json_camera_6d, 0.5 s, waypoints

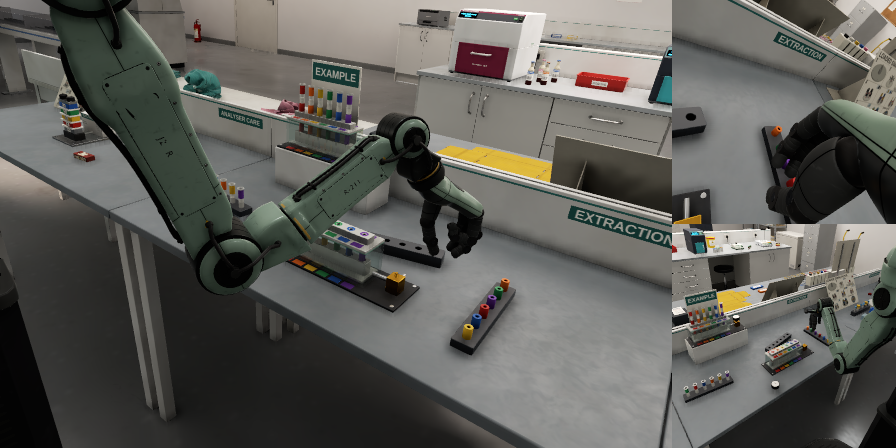R 211 45 924, -6 89 46, 98 -4 22, 21, tips 20 37 148, 31 78 150, 8 77 149, -13 48 80. Base. Camera 587, 5 -89 -45
{"arm": {"position": [0.211, 0.045, 0.924], "rotation": [-0.213, -0.458, 0.863, 0.975, -0.044, 0.217], "gripper": 0.021, "thumb": [0.020, 0.037, 0.148], "index": [0.031, 0.078, 0.150], "middle": [0.008, 0.077, 0.149], "ring": [-0.013, 0.048, 0.080]}, "base": [0.000, 0.000, 0.000]}

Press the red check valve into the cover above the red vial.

{"arm": {"position": [0.288, 0.111, 0.902], "rotation": [0.063, -0.445, 0.893, 0.997, 0.076, -0.033], "gripper": 0.023, "thumb": [0.019, 0.035, 0.148], "index": [0.031, 0.077, 0.150], "middle": [0.008, 0.077, 0.150], "ring": [-0.013, 0.048, 0.080]}, "base": [0.001, 0.000, -0.001]}
